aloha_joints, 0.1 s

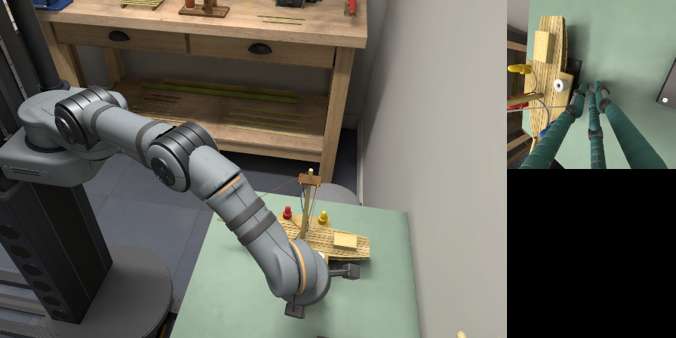R joints 26 3 72 52 12 77 58, 684 -165 21, 16 48 -86, 82 -55 -15, 20. Torso joints 706. Base. Camera 650 -666 801, -14 73 -67, 98 19 0
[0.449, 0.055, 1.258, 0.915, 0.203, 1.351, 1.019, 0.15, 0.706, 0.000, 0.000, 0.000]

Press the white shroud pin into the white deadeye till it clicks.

[0.447, 0.054, 1.264, 0.914, 0.209, 1.346, 1.016, 0.10, 0.705, 0.000, 0.000, 0.000]
